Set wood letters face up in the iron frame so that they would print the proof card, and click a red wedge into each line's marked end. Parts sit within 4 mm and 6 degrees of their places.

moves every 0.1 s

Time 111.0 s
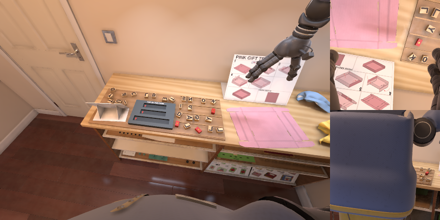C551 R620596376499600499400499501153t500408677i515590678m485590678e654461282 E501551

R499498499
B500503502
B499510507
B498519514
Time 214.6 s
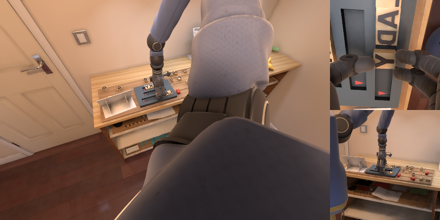C551 R488664419500600500537500407028t500473658i515524660m485524660e537478402 E441551

R500500498500500500500
hold
R500498499
hold
hold
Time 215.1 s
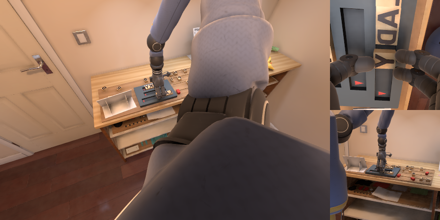C551 R488664419500600500537500407028t500473658i515524660m485524660e536479403 E441551

R502499499499501498500
R503500499499501496500
R503501500
R503501501500500498500
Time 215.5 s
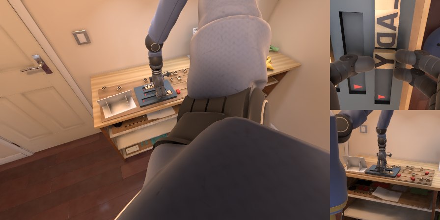C551 R490665419504600499536497407028t500473658i515524660m485524660e534479403 E441551

R503502500
R502503498
R501504498
R500503499
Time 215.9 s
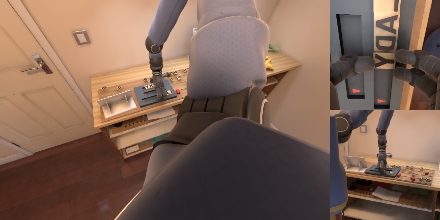C551 R490667419504600498536497407028t500473658i515524660m485524660e533481404 E441551

R500503499
R501502499
R501501499
hold
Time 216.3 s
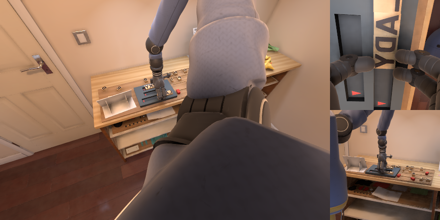C551 R490668419504600498536497407029t500473658i515524660m485524660e533482405 E441551

hold
Rt500501500i500499500m500498500
Rt500500499i500499500m500499500
Rt500498500i500502500m500502500
Rt500497500i500503500m500503500
Rt500496500i500505500m500505500
R500499499t500497500i500504500
Ri500503500m500503500
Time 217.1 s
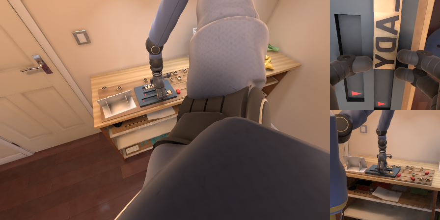C551 R490668419504600498536497407035t500470658i515527660m485527660e533482405 E441551

hold
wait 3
R501497498
R500493499
R500489499500501500500e501495497
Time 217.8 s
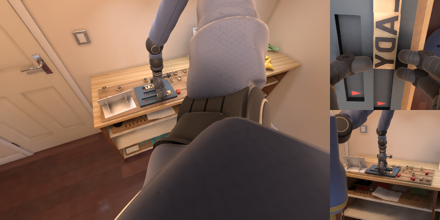C551 R490668419504600498536497407038t500469658i515529660m485529660e533482404 E441551

R498482501500506501500e504490494
R496475506501514501500e511489493
R493477512501524501500e515496496
R489487517501535501500e514508503
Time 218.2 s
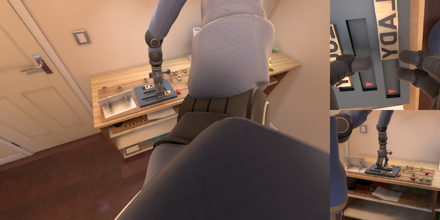C551 R488659423503600499516498401038t500469658i515529660m485529660e537476401 E441551

R486496521501542501500e513518509
R485498524501545501500e512521511
R485499523501546501500e512523512
R485498523501546502500e511523511
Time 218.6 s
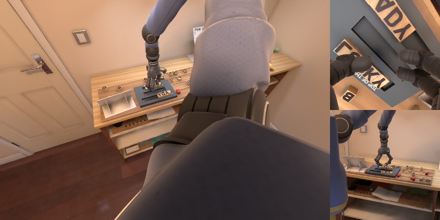C551 R482658432501600499453499412038t500469658i515529660m485529660e542483404 E441551

R484497523501547502500
R485497522501546501500
R485498522500546500500
R484499523500546500500e497524512
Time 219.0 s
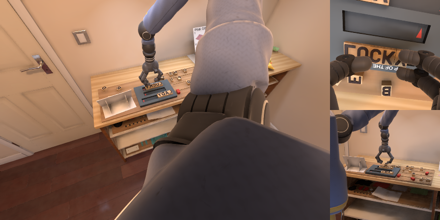C551 R476658441500600500411499454038t500469658i515529660m485529660e546493409 E441551

R484498524500547500500e495523511
R484498523500547500500e494522510
R485498523501547501500e493523510
R485499523501546501500
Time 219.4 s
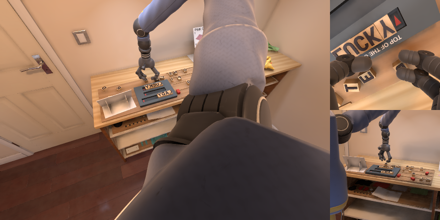C551 R468658453500600500405500531038t500469658i515529660m485529660e544501412 E441551

R485502522500545501500
R486506521500543500500
R488508517500535500500
R491509511501525501500
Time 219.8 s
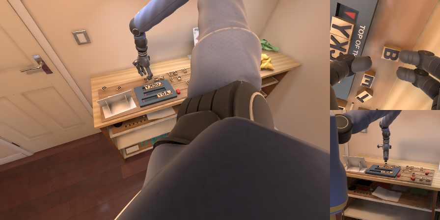C551 R462661463500600499441501580038t500469658i515529660m485529660e539509416 E441551

R496508505501514501500
R499504501
R500501499
R500498499501500500500
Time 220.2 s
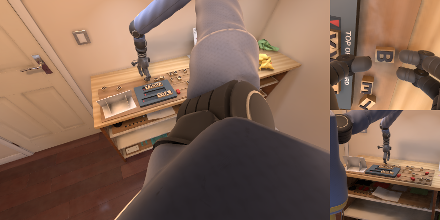C551 R461664464500600500451500587038t500469658i515529660m485529660e538512417 E441551

hold
R500498498
hold
hold
R501501499
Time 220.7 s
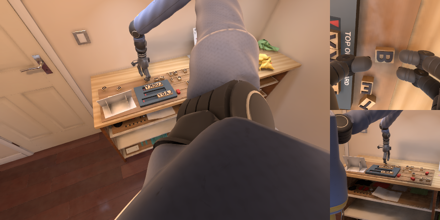C551 R461664464500600500451500587038t500469658i515529660m485529660e538512417 E441551

R502504499
R502509499
R501512499
R501511499
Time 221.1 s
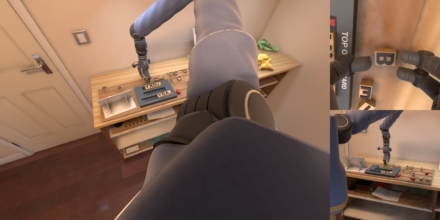C551 R462669465500600500451500587038t500469658i515529660m485529660e536514417 E441551

R500506499500500501500
R500502498
hold
R501498499500500500500
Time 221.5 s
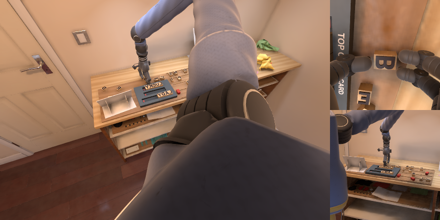C551 R462671465499600500451500587038t500469658i515529660m485529660e536516418 E441551

Rt500506500i500496500m500496500
R500498499t500507500i500495500m500495500
Ri500495500
Rt500499500i500495500m500495500
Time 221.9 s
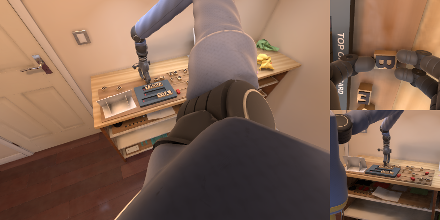C551 R462671465500600500451500587030t500474658i515526660m485526660e536515418 E441551

Ri500499500m500499500
Rt500501499i500498499m500499499
Ri500500499
Rt500504499i500498499m500498500
hold
Rm500498500
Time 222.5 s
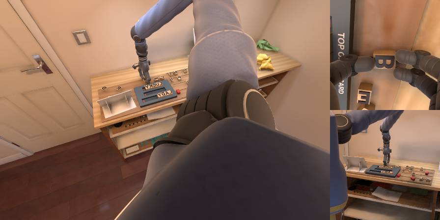C551 R462671465499600500451500587029t500473658i515524660m485524660e536515418 E441551

hold
R501498498
R501493498
R500486499
R500474498500498500500
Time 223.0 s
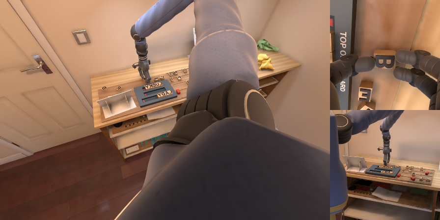C551 R462669465499600500451500587029t500473658i515524660m485525660e537514417 E441551

R502465495500494499500
R505470489500485499500
R507480484500475499500
R509491479500465499500e501484494
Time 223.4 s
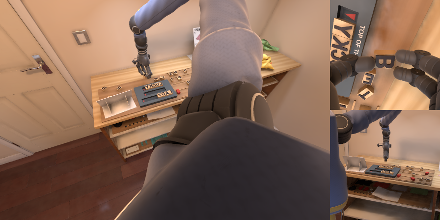C551 R463657461500600500434500575029t500474658i515524660m485525660e542507415 E441551

R510496476500458499500e500483494
R511498473500454499500e500484494
R511497473500454500500e500484494
R511498473500455500500
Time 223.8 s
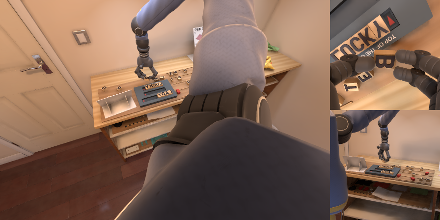C551 R467656451500600500402500519029t500474658i515524660m485525660e544499411 E441551

R512498473500454499500
R512499473500454499500
R511498473500454500500e494483493
R511499473500455500500
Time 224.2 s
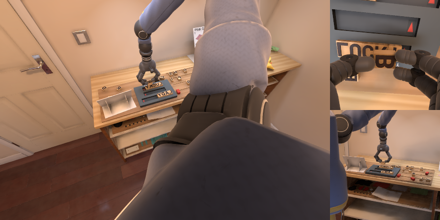C551 R472657441500600500408500460029t500474658i515524660m485525660e543490408 E441551

R511498473500455499500
R511499472500455499500
R511498473500455500500e491483492
R512498473500455500500e490484492
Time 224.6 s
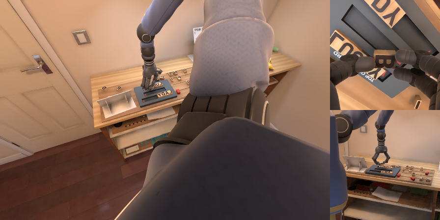C551 R477657429500600500460500408029t500474658i515524660m485525660e540482404 E441551

R511498473500455499500
R510500475500458499500
R509503477500463500500
R506507484499473500500e492502502
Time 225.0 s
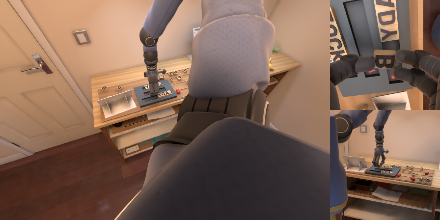C551 R481657419500600500521500402029t500474658i515524660m485525660e537476401 E441551

R505511490499483500500e490507505
R502513494500492500500e493512508
R501512497i500498500m500497499e497514508
R500508498e499511507
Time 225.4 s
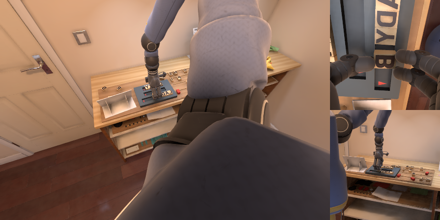C551 R482663416500600500537500407029t500474658i515524660m485525660e533479403 E441551

R501503498
hold
R500499499
hold
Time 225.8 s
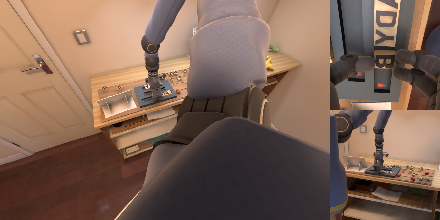C551 R482664416500600500537500407028t500474658i515524660m485524660e533480404 E441551

hold
hold
R501498500499500498500
R502499501498501495500
R503500501
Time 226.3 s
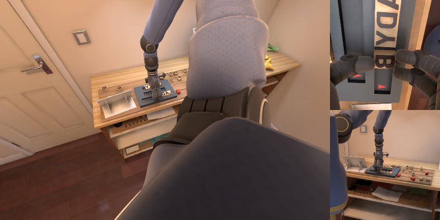C551 R483665416503600498536497407028t500474658i515524660m485524660e529480404 E441551

R503501500
R503501499
R502502499
R501503499
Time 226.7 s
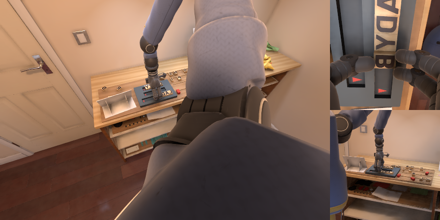C551 R484666417505600498536496407028t500474658i515524660m485524660e529481405 E441551

R500504499
R500503499
R501503499
hold
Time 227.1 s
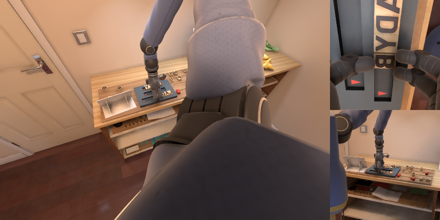C551 R484668417505600498536496407028t500474658i515524660m485524660e529483406 E441551

R501500499
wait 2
Rt500502499m500498499
Rt500500499i500499500m500499500
Rt500498500i500502500m500502500
Rt500497500i500503500m500503500
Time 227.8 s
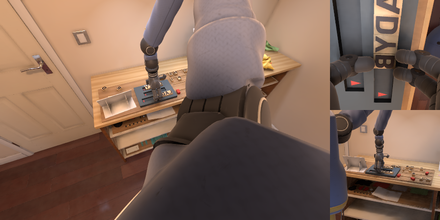C551 R484668417505600498536496407030t500473658i515525660m485525660e529483406 E441551

Rt500495500i500505500m500505500
Rt500497500i500505500
Ri500503500
hold
hold
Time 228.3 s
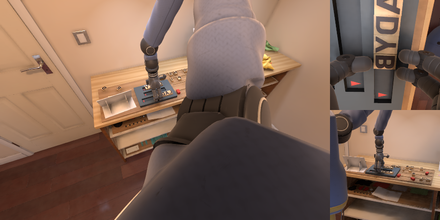C551 R484668417505600498536496407038t500469658i515530660m485529660e529483406 E441551

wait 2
R500497499
R500493499
R500489498
R496483499500495500500
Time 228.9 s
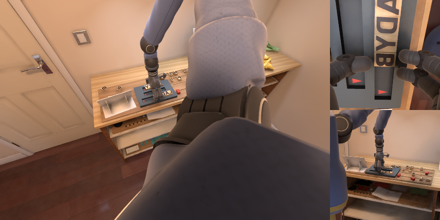C551 R484666417505600498536496407038t500469658i515530660m485529660e530482405 E441551

R489476500500487501500e492484490
R479477502500476501500e497491495
R470486504500466502500e493503502
R464495505500459502500e490511507
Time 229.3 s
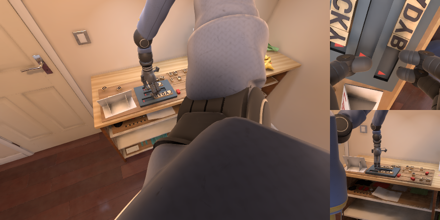C551 R476659419503600499564497423038t500469658i515530660m485529660e528477403 E441551

R461498506500455501500e481512507
R460499506500454501500e483516509
R460498505501454502500e482513507
R461498504500455502500e485516508
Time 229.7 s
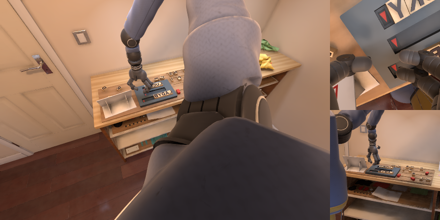C551 R457659422501600500599499489038t500469658i515530660m485529660e520481404 E441551

R461497505500455501500e487520510
R462499506501455500500e481518509
R461500506501454500500e475516506
R460502505500455500500e476519507
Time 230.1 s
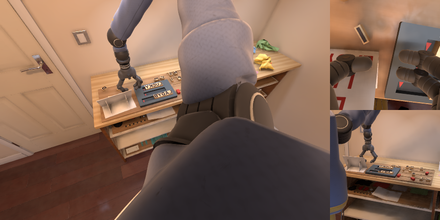C551 R440659425501600500584499554038t500469658i515530660m485529660e510487407 E441551

R464506504500459501500e474518505
R471508504500466501500e475515503
R481509502501477501500e486519506
R490507501501487501500e496518507
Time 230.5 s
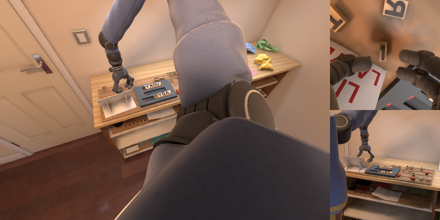C551 R429663427501600500553499584038t500469658i515530660m485529660e502493408 E441551

R497504500500495501500e499512505
Re498507503
hold
hold
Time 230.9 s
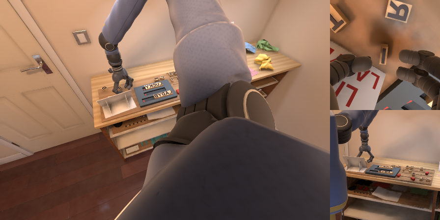C551 R428664427500600500551500586038t500469658i515530660m485529660e501495409 E441551

hold
hold
R500501498500501500500t500506501i500491500m500492500
R500504497500503500500i500489500m500489500
R500509497501504500500i500494499m500495500
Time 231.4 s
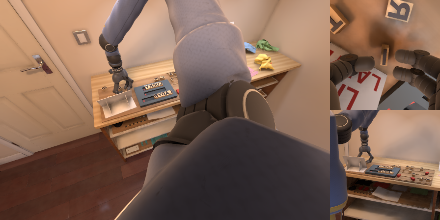C551 R428666427500600500554500584026t500474659i515522661m485522660e501496410 E441551

R500512498501503500500t500503500i500495500m500495500
R500511499500502500500i500497500
R501507499t500503499
Rt500504500
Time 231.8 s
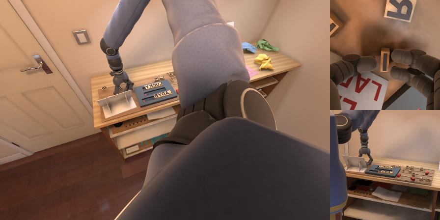C551 R428671426500600500556500583020t500477659i515519660m485519660e499500410 E441551

Rt500501499i500499499m500498499
Rt500502499i500498499m500497499
Rt500505500i500496500m500496500
Ri500495500m500496500
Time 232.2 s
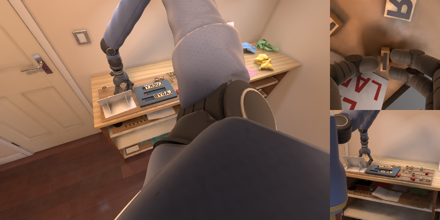C551 R428670426500600500556500583013t500481658i515516660m485516660e499500411 E441551

Rm500496500
Rt500504500i500495500m500495500
Rt500504500i500495500
Rt500500499i500500499m500501500
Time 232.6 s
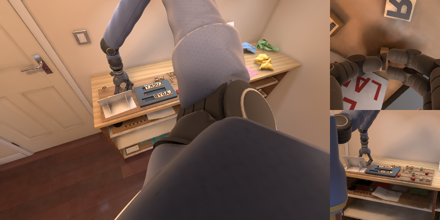C551 R428670426500600500556500583007t500484659i515513661m485513660e499500411 E441551

Rt500501498i500499499m500499499
Rt500502498
Rt500503499i500498499m500497499
hold
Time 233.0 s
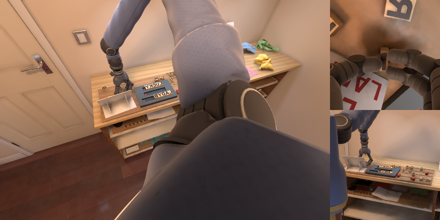C551 R428670426500600500556500583006t500484658i515512660m485513660e499500411 E441551

hold
R500494499
R500487499500500501500
R501476500i500497499
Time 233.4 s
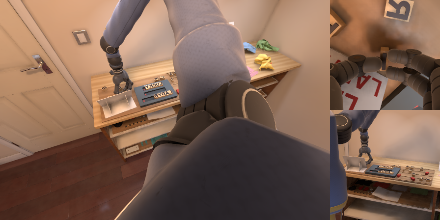C551 R428667426499600500556500583006t500484659i515512660m485512660e501498410 E441551

R503469503
R506475513e512493499
R511486526e510502502
R516495541e509507504
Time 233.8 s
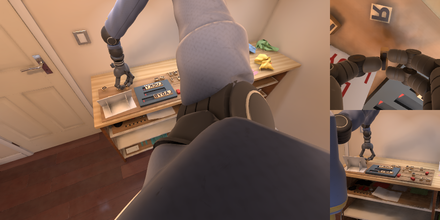C551 R432659435499600500556501583006t500484659i515512660m485512660e507493410 E441551

R519498549e508509505
R518498546501499499500e506511506
R516499538e503511505
R510505523501500500500e498512505
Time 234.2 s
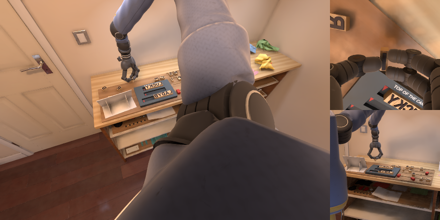C551 R438659452500600500555500583006t500484659i515512660m485512660e510496411 E441551

R505512510
R502518502
R500521499
R500516499
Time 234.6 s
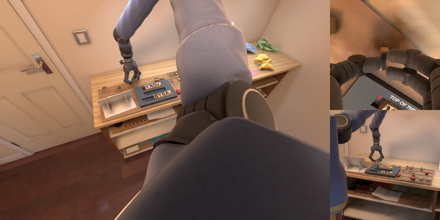C551 R439668455500600500555500583006t500484659i515512660m485512660e508501413 E441551

R500508499
hold
hold
hold
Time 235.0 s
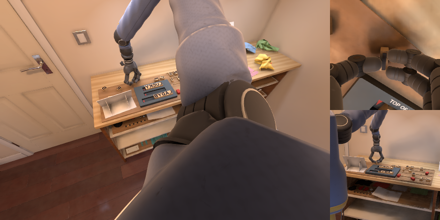C551 R439669455500600500555500583006t500484659i515512660m485512660e507503413 E441551

hold
R500499499
R500500499
R500501498
R500501498
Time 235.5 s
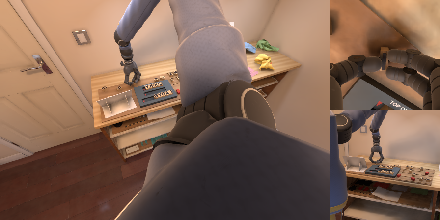C551 R439670455500600500555500583006t500484659i515512660m485512660e507503413 E441551

hold
R500500499
hold
R500498499
hold
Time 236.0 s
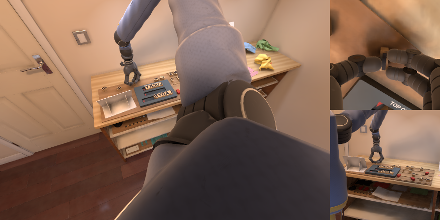C551 R439670455500600500555500583006t500484659i515512660m485512660e506503413 E441551

hold
R501498498
hold
hold
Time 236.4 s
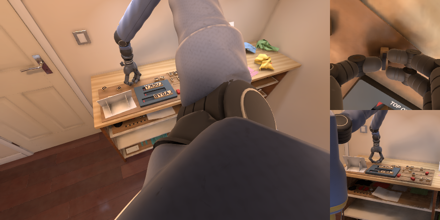C551 R439670455500600500555500583006t500484659i515512660m485512660e507503413 E441551

R500498498499500500500i500498499
Rt500501500i500499500m500499500
R500497499t500499500i500501500m500501500
R501496499t500498500i500502500m500502500
